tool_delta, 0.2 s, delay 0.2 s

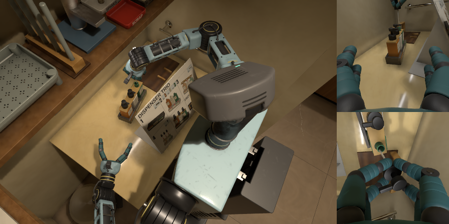R -133 845 626, -21 91 36, -85 -35 39, 1, tips 19 -8 129, 19 9 129, -19 10 130, -19 -14 131. L -200 935 291, 9 7 99, 99 13 -10, 112, tips 19 66 131, 19 -66 131, -19 -66 131, -19 66 131. Base. Camera 1099, 4 90 44, 100 -4 0

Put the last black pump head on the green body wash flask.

R504495526499501499499t499505498i500489495m500487494r500515494 L500500500500500500500 B500500500
